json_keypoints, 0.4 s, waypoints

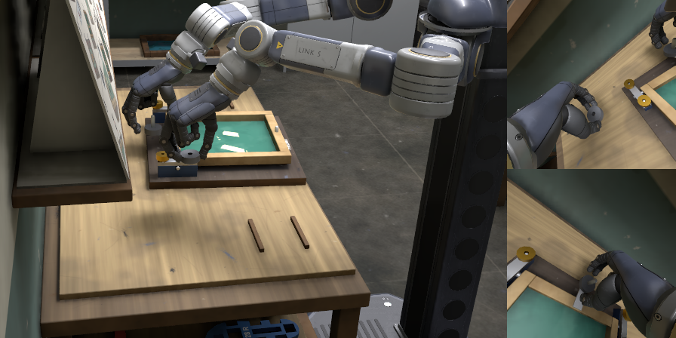R 595 -33 80, -1 0 -100, 100 -6 -1, 47, tips 15 16 125, 24 78 126, 6 77 125, -10 41 61, -21 39 56. L 552 202 130, 0 0 -100, -100 7 0, 28, tips 15 -24 125, 24 -67 126, 6 -67 125, -10 -42 56, -22 -42 51. Base. Camera 734 1411 727, -22 -86 -46, -97 22 5
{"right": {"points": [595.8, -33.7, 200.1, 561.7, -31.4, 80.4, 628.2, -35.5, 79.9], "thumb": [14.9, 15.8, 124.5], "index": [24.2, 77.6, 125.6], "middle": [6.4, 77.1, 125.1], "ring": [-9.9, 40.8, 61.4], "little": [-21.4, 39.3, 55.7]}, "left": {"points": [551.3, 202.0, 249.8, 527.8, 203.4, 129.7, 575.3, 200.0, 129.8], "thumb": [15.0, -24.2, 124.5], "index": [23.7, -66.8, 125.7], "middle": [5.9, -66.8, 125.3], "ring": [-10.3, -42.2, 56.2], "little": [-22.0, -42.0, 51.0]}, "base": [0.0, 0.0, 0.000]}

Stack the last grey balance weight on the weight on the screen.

{"right": {"points": [596.5, -34.0, 214.4, 562.3, -31.7, 94.7, 628.8, -35.7, 94.1], "index": [24.2, 77.7, 125.6], "middle": [6.3, 76.5, 125.0], "ring": [-9.9, 41.8, 64.4], "little": [-20.8, 38.8, 59.3]}, "left": {"points": [551.3, 202.0, 250.1, 535.1, 202.8, 130.0, 567.9, 200.5, 130.1], "thumb": [15.9, -38.3, 121.0], "index": [22.6, -58.9, 123.7], "middle": [5.9, -61.2, 123.4], "ring": [-10.5, -42.4, 56.1], "little": [-21.6, -42.0, 50.9]}}
